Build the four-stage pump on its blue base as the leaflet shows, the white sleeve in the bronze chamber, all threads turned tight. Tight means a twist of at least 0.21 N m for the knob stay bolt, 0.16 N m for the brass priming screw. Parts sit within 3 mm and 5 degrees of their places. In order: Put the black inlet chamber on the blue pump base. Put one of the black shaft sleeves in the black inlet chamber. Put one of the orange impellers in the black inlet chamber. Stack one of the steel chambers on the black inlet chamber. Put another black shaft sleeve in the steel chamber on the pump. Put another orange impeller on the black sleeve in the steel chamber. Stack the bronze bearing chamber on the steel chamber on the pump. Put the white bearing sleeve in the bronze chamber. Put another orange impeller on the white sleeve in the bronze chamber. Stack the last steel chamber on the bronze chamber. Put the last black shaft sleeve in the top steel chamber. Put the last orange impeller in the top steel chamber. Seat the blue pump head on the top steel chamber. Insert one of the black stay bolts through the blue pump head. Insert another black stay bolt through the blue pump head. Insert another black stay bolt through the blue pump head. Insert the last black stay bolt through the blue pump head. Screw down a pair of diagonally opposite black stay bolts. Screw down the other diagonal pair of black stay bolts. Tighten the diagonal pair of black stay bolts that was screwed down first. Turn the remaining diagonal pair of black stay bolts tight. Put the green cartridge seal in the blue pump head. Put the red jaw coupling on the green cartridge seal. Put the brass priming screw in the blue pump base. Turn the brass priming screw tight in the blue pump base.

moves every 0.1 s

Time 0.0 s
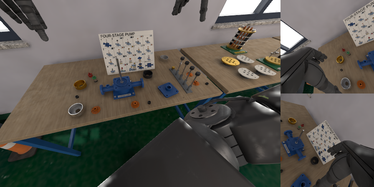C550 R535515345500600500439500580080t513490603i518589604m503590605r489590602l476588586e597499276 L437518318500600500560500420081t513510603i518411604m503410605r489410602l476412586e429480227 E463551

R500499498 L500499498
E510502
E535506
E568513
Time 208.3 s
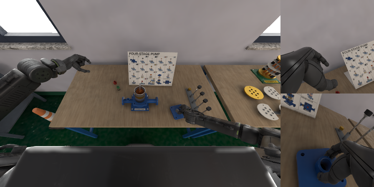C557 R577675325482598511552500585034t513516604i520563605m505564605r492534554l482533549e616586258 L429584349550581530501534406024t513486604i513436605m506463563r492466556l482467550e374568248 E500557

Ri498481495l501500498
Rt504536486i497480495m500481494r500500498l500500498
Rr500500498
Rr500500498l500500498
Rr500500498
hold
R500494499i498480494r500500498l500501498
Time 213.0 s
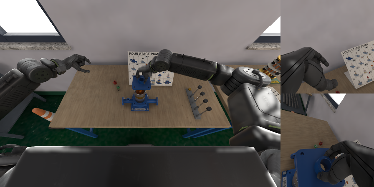C557 R500608346490599488430502571033t513516604i521562605m505563605r491536547l482535543e590563304 L429584349550581530501534406024t513486604i513436605m506463563r492466556l482467550e374568247 E500557

R490509487e493504503
R497519494e495510500
R500527497e496514498
R501530498e496517497
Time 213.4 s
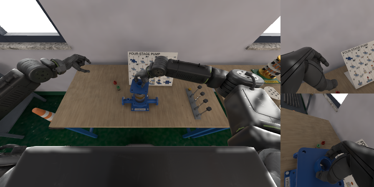C557 R498616344491599487429502571033t516516605i518562605m505562605r491536547l482535543e588566304 L429584349550581530501534406024t513486604i513436605m506463563r492466556l482467550e374568247 E500557

R502530498e497515497
R501522498t501537485m500483493e497511498
R502515499e497507499
R501509498e498505499
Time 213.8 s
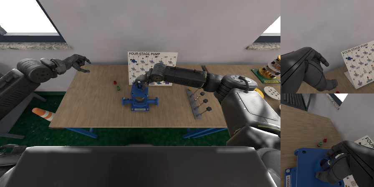C557 R498624344491599487429502571034t516516604i518562605m505562605r491536547l482535543e587571303 L429584349550581530501534406024t513486604i513436605m506463563r492466556l482467550e374568247 E500557

R501507498t500537485e498504500
Re499502500
R501501498
hold
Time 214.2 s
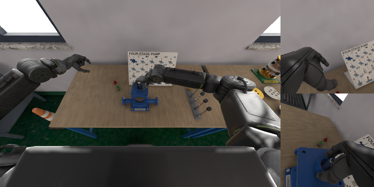C557 R498626344491599487429502571033t515516604i518563605m505562605r491536547l482535543e587572303 L429584349550581530501534406024t513486604i513436605m506463563r492466556l482467550e374568247 E500557

hold
R501501498501501500500t500529491i499485496m500486495
Rt500510498i500495499m500495499
Rt500499500i500501500m500501500
Rt500498500i500501500
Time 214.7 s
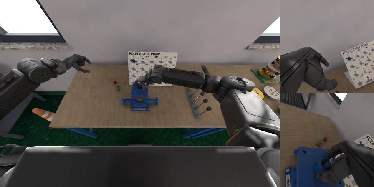C557 R498626344491599488430502571036t514516604i519564605m505564606r491536547l482535543e587572303 L429584349550581530501534406024t513486604i513436605m506463563r492466556l482467550e374568247 E500557

Rt500498500i500501500m500501500
Rt500498500i500501500m500501500
Rt500494500i500505500m500505500r500499501l500500501
Rt499493500i500508500m500508499l500499503
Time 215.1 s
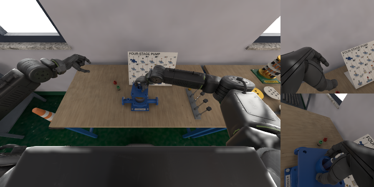C557 R498626344491599488430502571044t514511604i519568605m505568606r491535547l482535543e587572303 L429584349550581530501534406024t513486604i513436605m506463563r492466556l482467550e374568247 E500557

Rt499495500i501506500m500506499r500498505
Rt499498500i501502500m500501500r500499504l501498504
Rt499500500i501498500m500498500l500500503
Rr500500502
Rl500500501
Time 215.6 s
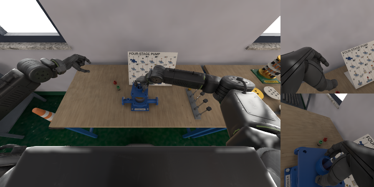C557 R498626344491599488430502571049t513508604i520570605m505570605r491534552l481534548e587572303 L429584349550581530501534406024t513486604i513436605m506463563r492466556l482467550e374568247 E500557

Rr500500502l501500501
hold
Rr500500502l501500501
hold
Rr500500502
Rl500499501
R502499499
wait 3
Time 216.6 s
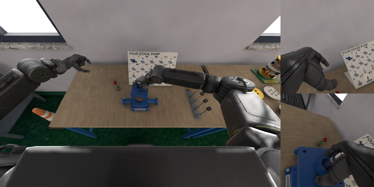C557 R498626344491599488430502571049t513508604i520570605m505570605r491534556l482532550e587572303 L429584349550581530501534406024t513486604i513436605m506463563r492466556l482467550e374568247 E500557

R501500499499500503500
R501501499497500506500t500503500i500497500m500497500
Rt500505500i500495500m500495500
Rt500505500i500495500
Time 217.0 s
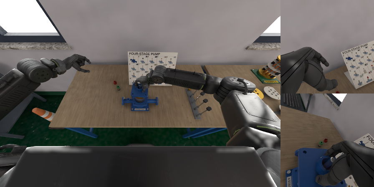C557 R498627344486598486430501571045t513510604i520568605m505568605r491534556l482532550e588573303 L429584349550581530501534406024t513486604i513436605m506463563r492466556l482467550e374568247 E500557

Rt500505500i500495500m500495500
Rt500504500i500495500m500498500
Rt500504500i500499500m501500500
Rt500504500m500501500
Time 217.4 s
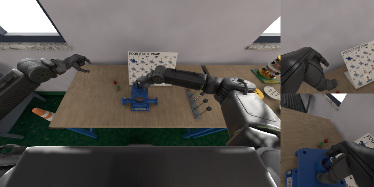C557 R498627344486598485430500571038t513515604i520564606m505566605r491534556l482532550e588573302 L429584349550581530501534406024t513486604i513436605m506463563r492466556l482467550e374568247 E500557

R502499498t500506499i500496499m500496499r500500499
Rt501520495i499488498m499488497r500500498l501501498
Rt503532488i498480495m499481494l501500498
Rt503535486i498479494m499480493r500500497
R502496499500499501500t504535486i497479494m500479493l500500498
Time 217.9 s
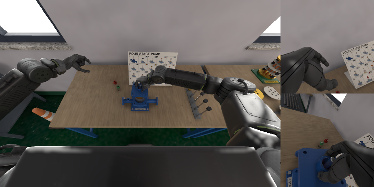C557 R498627344486598485430500571033t513518604i521563605m504564605r491534553l483533548e588573302 L429584349550581530501534406024t513486604i513436605m506463563r492466556l482467550e374568247 E500557

R502494499500497501500r500500498
R502494500500494500500i497479494r500500498l501500498
R502495500500491500500r500500498l501501498
R502497500501492500500
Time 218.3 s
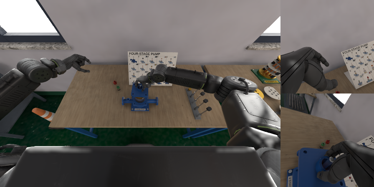C557 R498626344487598484425501566033t514517605i520562605m505563605r492534551l483533546e588572302 L429584349550581530501534406024t513486604i513436605m506463563r492466556l482467550e374568247 E500557

R502500499t503536485m500481493r500500498l500500498
hold
Rr500501498l500500498
hold
hold
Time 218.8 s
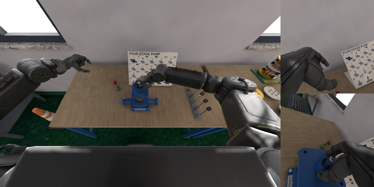C557 R498627345487598484423500564033t514517605i520562605m505563605r492535548l482534543e588572303 L429584349550581530501534406024t513486604i513436605m506463563r492466556l482467550e374568247 E500557

hold
Rt502536485r500501499l500501500
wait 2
Rt500520495i499490498m500490497
Rt501500500i500499500m500499500r500499500l500499500
Rt500499500i500501500m500501500
Rt500499500i500501500m500501500
Rt500499500i500502500m500502500
Rt500498500i500502500m500502500
Rt499490499i499508499m500508499r500500502l500500502
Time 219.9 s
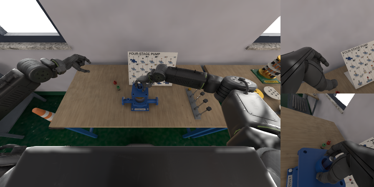C557 R498626345487598484423500564039t514514605i520566605m505567606r492535548l482534543e588572303 L429584349550581530501534406024t513486604i513436605m506463563r492466556l482467550e374568247 E500557

Rt499492500i500508500r500499505l500500503
Rt499495500i500505500m500504500
Rt499500500i500499500m500499500l501499504
R501499498m500497500r500500502
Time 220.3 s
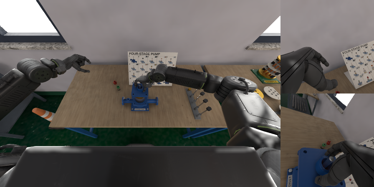C557 R498626345487598484423500564052t513507605i520572605m505572605r492534553l482533547e588572303 L429584349550581530501534406024t513486604i513436605m506463563r492466556l482467550e374568247 E500557

Rr500500502l501500503
Rm500499500l500500502
Rr500500502
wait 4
R500500499
hold
hold
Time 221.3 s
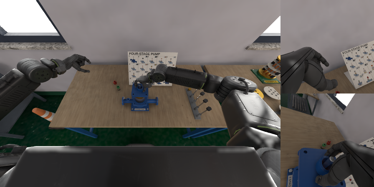C557 R498626345487598484423500564049t513508604i520570605m505570605r492533556l482533550e588572303 L429584349550581530501534406024t513486604i513436605m506463563r492466556l482467550e374568247 E500557

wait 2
Rt500503500i500497500m500497500
R501500498t500505500i500495500m500495500
Rt500505500i500495500
Rt500505500i500495500m500495500
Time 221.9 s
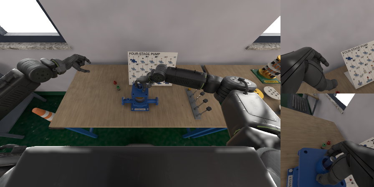C557 R498627344487598484423500564041t513512604i520566605m505566605r492533556l482533550e588572303 L429584349550581530501534406024t513486604i513436605m506463563r492466556l482467550e374568247 E500557

Rt500504500i500495500m500495500
Rt500504500m500501500
Rt500504500i500501500m500501500
Rt500506499i500497500m500496499
R502499499t501521495i499489498m500488497r500500498l500501498
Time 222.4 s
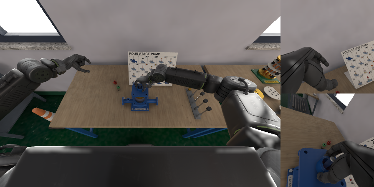C557 R498627344487598484423500564036t513516604i520564605m505566605r492533556l482533550e588572303 L429584349550581530501534406024t513486604i513436605m506463563r492466556l482467550e374568247 E500557

Rt503532488i498481495m500481494l501500498
Rt503535486i498480494m499480493r500500497
R501496499t503536485i498479494m499479493l501500498
R501494499500499500500r500500498
R501494499500497500500r500500498l500500498
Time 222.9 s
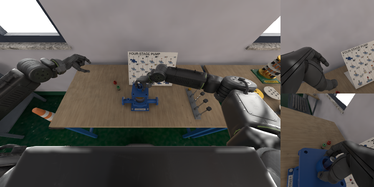C557 R498626344487598484423500564032t513518604i520562605m505564605r492533552l483533547e588572303 L429584349550581530501534406024t513486604i513436605m506463563r492466556l482467550e374568247 E500557

R501495500500496501500r500500498l500500498
R501498499500496501500
R501500499t504536485i497481495r500500498l500500498
hold
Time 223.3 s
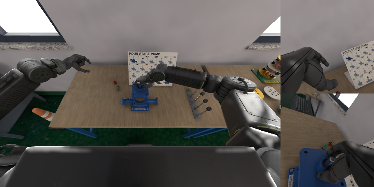C557 R498626344487598483420500561033t513517604i520562605m505564605r492533550l482533545e588572303 L429584349550581530501534406024t513486604i513436605m506463563r492466556l482467550e374568247 E500557

hold
Ri498480494r500501498l500501499
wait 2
Rt501520495i499490498m500490497
Rt499500500i499500500m500499500r500499501l500499501
Rt500499500i500501500m500501500
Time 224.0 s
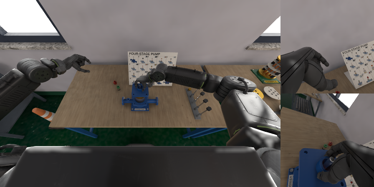C557 R498626345487598483420500560035t513516605i519563606m504565606r492534548l482533544e588572303 L429584349550581530501534406024t513486604i513436605m506463563r492466556l482467550e374568247 E500557

Rt500499500i500502500m500502500
Rt500499500i500502500m500502500
Rt500498500i500502500m500502500
Rt500491499i500508500m500507500r500500503l500500501
Rt500493500i500507500
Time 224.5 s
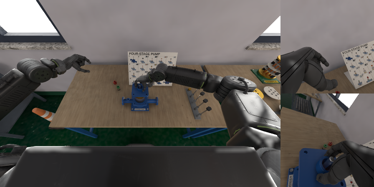C557 R498626345487598483420500561046t513510604i520569606m504570606r492533550l482533545e588572303 L429584349550581530501534406024t513486604i513436605m506463563r492466556l482467550e374568247 E500557

Rt500496500i500504500m501503500l500500503
Ri500499500m501499500r499501504l500500503
R501494498m501497500
R501484499t500501500e501490503
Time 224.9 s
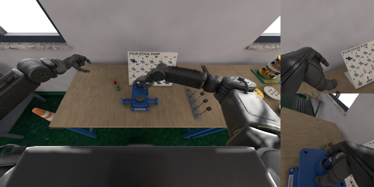C557 R498626344487598483420500561049t513508605i520570606m505570606r491534554l482533548e588572303 L429584349550581530501534406024t513486604i513436605m506463563r492466556l482467550e374568247 E500557

R502473500l500500501e503484504
R503466501r500500501l501500501
R509462502t500505500i500496500m500495500l501500502
R520461504501501499500
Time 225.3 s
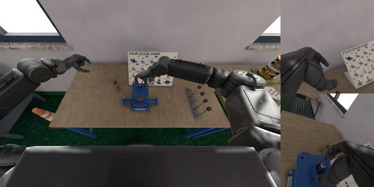C557 R500615345487598484420500561044t513511605i520568606m506567606r491534555l482533549e590566304 L429584349550581530501534406024t513486604i513436605m506463563r492466556l482467550e374568247 E500557

R536471503501503499500i500496500l500500501
R550489500501505498500t500507499i500496499m500496499r500500499
R560505498502506498500t500501500i500499500m500500499r501500500
R564515497502506497500r501500500
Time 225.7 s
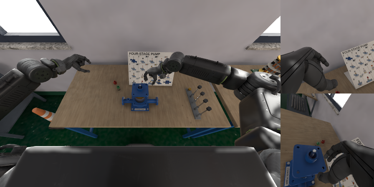C557 R515611346488598486424500565036t513516604i520564605m506564605r492534555l482533550e600563298 L429584349550581530501534406024t513486604i513436605m506463563r492466556l482467550e374568247 E500557

R565518496502506497500m500501500r500500501e536497466
R565519496502506497500e533495466
R565518496502506497500r499500500
R565518496502506497500
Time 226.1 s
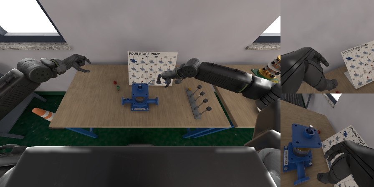C557 R537617346491599490429500570038t513514605i520565606m506564605r491534556l482533550e611562286 L429584349550581530501534406024t513486604i513436605m506463563r492466556l482467550e374568247 E500557

R565518496502506497500
R565518496502506497500
R564518496502506497500
R564518497502507497500
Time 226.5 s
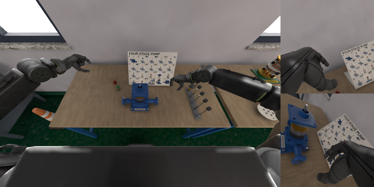C557 R558624345493599493434501575038t513514605i520565606m506564605r491534556l482533550e619561275 L429584349550581530501534406024t513486604i513436605m506463563r492466556l482467550e373568247 E500557

R563518497502506497500
R560517497502506497500
R553514497502505497500
R543512497502505498500
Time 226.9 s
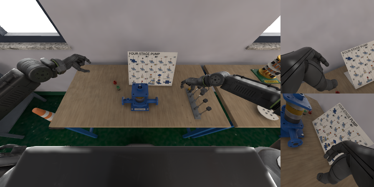C557 R578629345495600495439501579038t513514605i520565606m506564605r491534556l482533550e623560267 L429584349550581530501534406024t513486604i513436605m506463563r492466556l482467550e373568248 E500557

R530508497
R516504498
R507501499
R501500499500500499500
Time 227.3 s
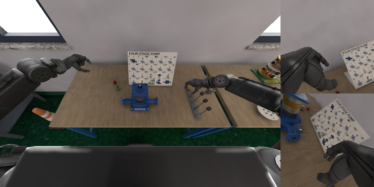C557 R584631345496600496441500581038t513514605i520565606m506564605r491534556l482533550e624560264 L429584349550581530501534406024t513486604i513436605m506463563r492466556l482467550e373568248 E500557

hold
hold
R500499499
hold
R500494499e500492502 L500494498e500494501
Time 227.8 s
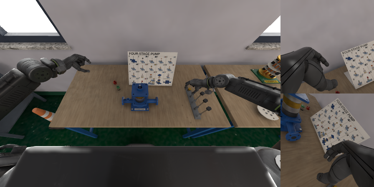C557 R584631345496600496441501580038t513514605i520565606m506564605r491534556l482533550e624560264 L429584349550581530501534406024t513486604i513436605m506463563r492466556l482467550e373568248 E500557

R500486499e500484502 L500486499e500487501
R500476499e500477501 L500476499e500479501
R500471499e500474500 L500471498e500475501
R500470499e500474500 L500470498e500474501
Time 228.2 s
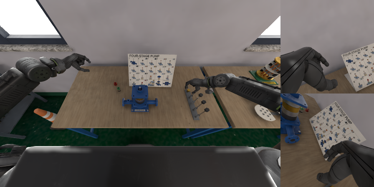C557 R584630345496600496441501580038t513514605i520565606m506564605r491534556l482533550e624560264 L429583349550581530501534406024t513486604i513436605m506463563r492466556l482467550e373569248 E500557

R500474499e499475501 L500475498e500476500
R500483499e499480502 L500483499e501481500
Le501490500
hold
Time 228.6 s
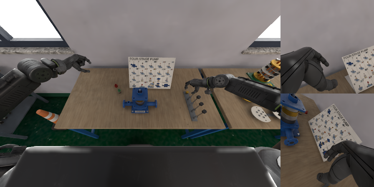C557 R584631345496600496441501580038t513514605i520565606m506564605r491534556l482533550e624559264 L429585349550581530501534406024t513486604i513436605m506463563r492466556l482467550e373568248 E500557

hold
hold
hold
R510502498501501500500
R521505498501502499500
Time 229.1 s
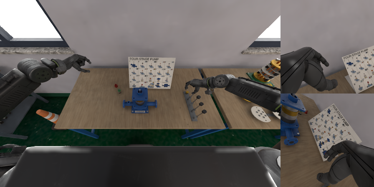C557 R585632345496600497441500581038t513514605i520565606m506564605r491534556l482533550e624559264 L429584349550581530501534406024t513486604i513436605m506463563r492466556l482467550e374568248 E500557

R536510498501504498500
R546512498502505498500
R552514497502505498500
R552514497502505498500
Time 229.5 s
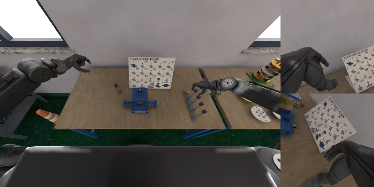C557 R600636345498600499445500584038t513514605i520565606m506564605r491534556l482533550e625559261 L429584349550581530501534406024t513486604i513436605m506463563r492466556l482467550e373568248 E500557

R544512497502504498500
R534509498502504498500
R520506498
R510502499
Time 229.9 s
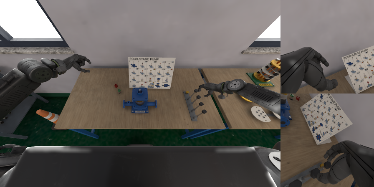C557 R611639345499600500449499586038t513514605i520565606m506564605r491534556l482533550e625561260 L429584349550581530501534406024t513486604i513436605m506463563r492466556l482467550e373568248 E500557

hold
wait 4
R499499499
R498499499
hold
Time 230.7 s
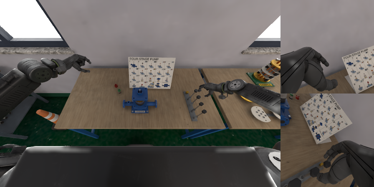C557 R611639345500600500449500586038t513514605i520565606m506564605r491534556l482533550e625561260 L429584349550581530501534406024t513486604i513436605m506463563r492466556l482467550e373568248 E500557

hold
hold
R501508501
R503517502500501500500
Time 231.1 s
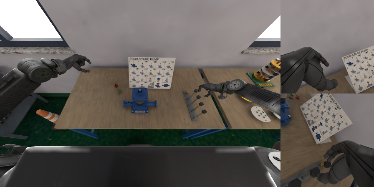C557 R611640345500600500449500586038t513514605i520565606m506564605r491534556l482533550e625561260 L429584349550581530501534406024t513486604i513436605m506463563r492466556l482467550e373568248 E500557

R504526503
R504529503
R502528501
R501523500
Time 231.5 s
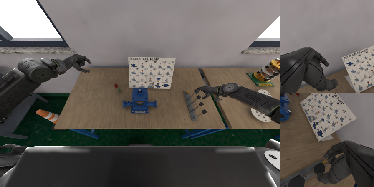C557 R612650346500600500449500586038t513514605i520565606m506564605r491534556l482533550e623566264 L429584349550581530501534406024t513486604i513436605m506463563r492466556l482467550e373568248 E500557

R500518499
R500513498
R500508498
L499500498
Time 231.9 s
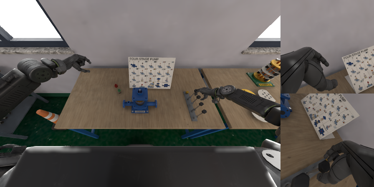C557 R612654346500600500449500586038t513514605i520565606m506564605r491534556l482533550e621570265 L429584349550581530501534406024t513486604i513436605m506463563r492466556l482467550e373568248 E500557

hold
Rt500503500i500497500m500498500
Rt500505500i500494500m500495500
Rt500505500
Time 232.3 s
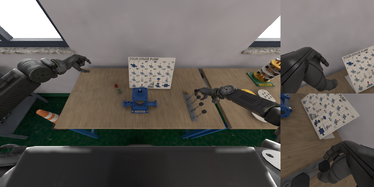C557 R612654346500600500449500586032t513517605i520561606m506562605r491534556l482533550e621570265 L429584349550581530501534406024t513486604i513436605m506463563r492466556l482467550e373568247 E500557

Rt500505500i500494500m500495500
Rt500505500i500494500m500495500
Ri500494500m500495500
Rt500502500i500494500m500495500
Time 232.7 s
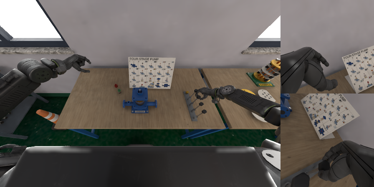C557 R612654346500600500449500586023t513520605i520555606m506557605r491534556l482533550e621570265 L429584349550581530501534406024t513486604i513436605m506463563r492466556l482467550e373568247 E500557

Rt500505499i500497499m500499500
Rt501514496i499494498m499496498r500500498l500500498
Rt502522493i499492497m499493497
Rt502522493i499490497m499491496r500500497l501500498
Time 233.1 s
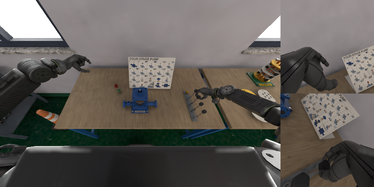C557 R612654346500600500449500586021t513522604i520555606m505557605r491534554l482533548e621570265 L429584349550581530501534406024t513486604i513436605m506463563r492466556l482467550e373568247 E500557

Rt502521493i499488496m500490496l501501498
Ri498488496r500500498
Rm500490496r500500498l500500498
Rt502521493r500500498l500500498
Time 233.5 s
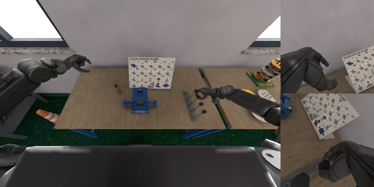C557 R612654346500600500449500586020t513522604i520555606m505556605r491534552l482534546e621570265 L429584349550581530501534406024t513486604i513436605m506463563r492466556l482467550e373568247 E500557

hold
Rr500500498l500501498
R499493499
R499481499r500501498l500501498e505486499
R500468499
